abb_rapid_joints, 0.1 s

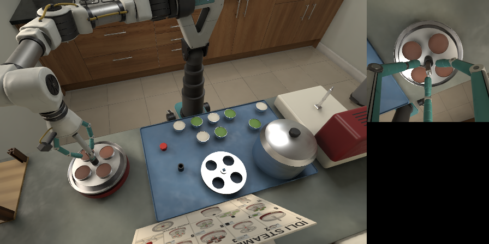R joints 118 77 -113 67 -86 93 -40, 504 -611 156, 1 0 -100, -87 -49 -1, 35, tips 0 -24 199, 21 12 200, -21 12 200. Torso joints 339. Base. Camera 922 -424 734, -58 21 -79, 36 93 -1
MoveAbsJ [118.1,76.9,-112.9,67.1,-86.1,93.3,-40.0], vmax, fine, tool0;
g_MoveTo 35.4;
Set_thumb [0.0,-24.2,199.4];
Set_index [20.7,12.2,199.6];
Set_middle [-20.8,12.1,199.8];
Set_torso [338.9];
Set_base [0.0,0.0,0.0];

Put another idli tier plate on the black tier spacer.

MoveAbsJ [123.4,75.6,-114.7,65.7,-86.0,97.3,-40.5], vmax, fine, tool0;
g_MoveTo 35.8;
Set_index [21.1,12.4,199.5];
Set_middle [-21.5,12.4,199.7];
Set_base [0.0,0.1,0.0];
